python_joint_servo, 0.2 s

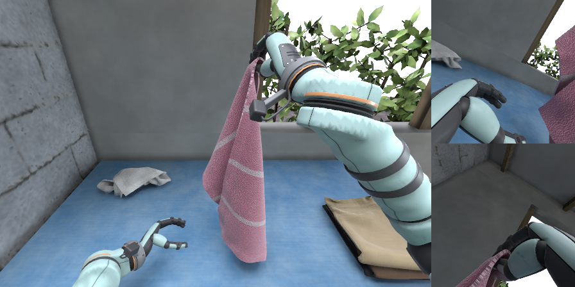R joints 76 38 -22 114 28 -77 75, 582 -76 1346, 89 30 -35, 36 2 93, 0, tips 14 33 104, 18 42 103, 3 39 106. L joints 19 21 -12 104 64 -42 64, 542 91 915, 20 -94 -28, -98 -21 0, 56, tips 13 -5 105, 18 -74 105, 4 -74 105. Torso joints 240. Base. Head 0 20. Camera 158 0 1394, 89 0 -46, 0 -100 0
right.servo_j([1.321, 0.664, -0.391, 1.994, 0.480, -1.338, 1.304])
right.gripper.move(0.000)
right.move_thumb(0.014, 0.033, 0.104)
right.move_index(0.018, 0.042, 0.103)
right.move_middle(0.003, 0.039, 0.106)
left.servo_j([0.340, 0.375, -0.211, 1.820, 1.117, -0.737, 1.112])
left.gripper.move(0.056)
left.move_thumb(0.013, -0.005, 0.105)
left.move_index(0.018, -0.074, 0.105)
left.move_middle(0.004, -0.074, 0.105)
torso.move(0.240)
base.move(0.000, 0.000, 0.000)
head.move(0.000, 0.351)

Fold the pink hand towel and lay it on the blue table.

right.servo_j([1.310, 0.718, -0.376, 1.981, 0.559, -1.217, 1.249])
right.move_thumb(0.020, 0.071, 0.079)
right.move_index(0.016, 0.020, 0.090)
right.move_middle(0.005, 0.024, 0.096)
left.gripper.move(0.057)
left.move_thumb(0.013, -0.004, 0.105)
